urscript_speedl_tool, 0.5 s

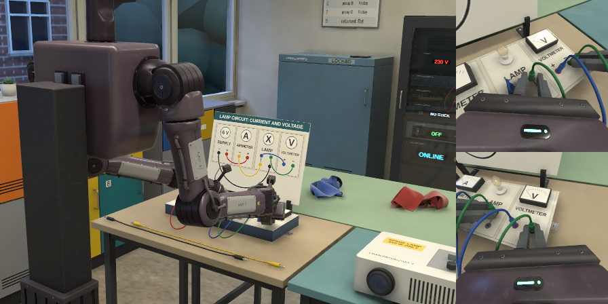R 152 635 1711, 17 61 77, 98 0 -22, 11. L 66 637 1795, 75 61 25, 31 1 -95, 21. Base. Camera 1546, 0 23 97, 100 -2 0

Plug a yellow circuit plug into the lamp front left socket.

speedl(in_tool([0.003, 0.000, -0.015, 0.00, -0.01, -0.01]), a=5) # right
rq_move(195) # right
speedl(in_tool([0.003, 0.001, -0.016, 0.00, -0.01, 0.00]), a=5) # left
rq_move(212) # left
set_base([0.000, 0.000, 0.000])
